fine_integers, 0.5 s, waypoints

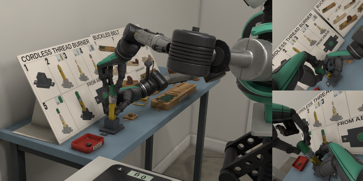R 523 133 67, 2 90 -44, 100 -3 -1, 14, tips 14 32 124, 24 62 125, 5 61 125, -10 43 56, -22 42 51. L 521 136 152, 3 1 -100, -90 44 -3, 15, tips 15 -30 124, 24 -61 125, 6 -61 125, -10 -42 57, -22 -41 52. Camera 92 1262 530, 28 -91 -31, -95 -31 3
52314,13251,6694,-15648,-15093,-9655,1448,1406,3192,12370,2389,6163,12526,536,6118,12471,-1024,4311,5615,-2190,4187,5112,52144,13608,15172,-16398,26446,-192,1519,1494,-3050,12403,2374,-6084,12531,605,-6052,12523,-975,-4246,5733,-2176,-4111,5170

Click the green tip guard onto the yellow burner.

52222,13247,6690,-15618,-15115,-9640,59,1541,5957,11186,2119,4470,11849,512,4837,11895,-1059,4265,5566,-2126,4104,5174,52104,13648,13906,-16427,26473,-204,0,1645,-5003,11750,2199,-4990,12129,534,-5008,12025,-1074,-4345,5645,-2145,-4132,5157
